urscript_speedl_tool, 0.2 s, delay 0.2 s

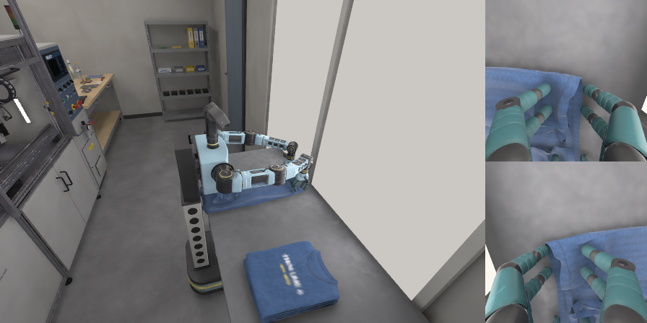R 382 972 1136, -5 100 -2, -96 -5 -27, 45, tips 18 -32 131, 19 30 131, -19 30 131, -19 -30 131. L 329 973 1291, -5 100 -2, 96 5 27, 46, tips 18 32 131, 19 -30 131, -19 -30 131, -19 30 131. Base. Camera 1810, 0 56 83, 100 -1 0

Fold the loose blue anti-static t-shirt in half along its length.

speedl(in_tool([-0.002, -0.015, -0.001, 0.00, 0.00, 0.00]), a=5) # right
rq_move(131) # right
set_thumb([0.000, 0.006, 0.002]) # right
set_index([0.000, -0.042, 0.006]) # right
set_middle([0.000, -0.042, 0.008]) # right
set_ring([0.000, 0.011, 0.001]) # right
speedl(in_tool([-0.003, 0.013, -0.001, 0.00, 0.00, 0.00]), a=5) # left
rq_move(132) # left
set_thumb([0.000, -0.010, 0.006]) # left
set_index([0.000, 0.041, 0.007]) # left
set_middle([0.000, 0.044, 0.005]) # left
set_ring([0.000, -0.005, 0.000]) # left
set_base([0.000, 0.000, 0.00])
